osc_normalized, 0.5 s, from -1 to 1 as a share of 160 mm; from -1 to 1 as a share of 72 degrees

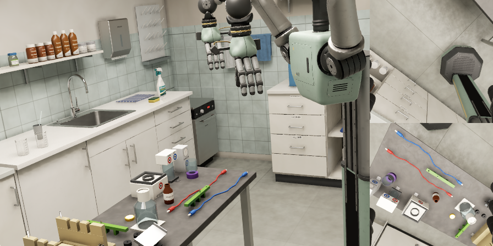R 478 -83 569, 0 0 -100, 0 100 0, 126, tips 0 -75 145, 23 74 147, 0 74 147, -23 74 147. L 487 436 556, 0 0 -100, 0 -100 0, 126, tips 0 76 145, 23 -74 147, 0 -74 147, -23 -74 147. Base. Camera 821 1731 792, -11 -96 -24, -98 14 -11

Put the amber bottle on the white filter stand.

[0.001, 0.000, 0.000, 0.000, 0.000, 0.000, -1.00, 0.000, 0.000, 0.000, 0.000, 0.000, 0.000, 0.000, 0.000, 0.000, 0.000, 0.000, 0.000, 0.001, 0.000, 0.000, 0.000, 0.000, 0.000, -1.00, 0.000, 0.000, 0.000, 0.000, 0.000, 0.000, 0.000, 0.000, 0.000, 0.000, 0.000, 0.000, 0.757, 0.610, -0.236]
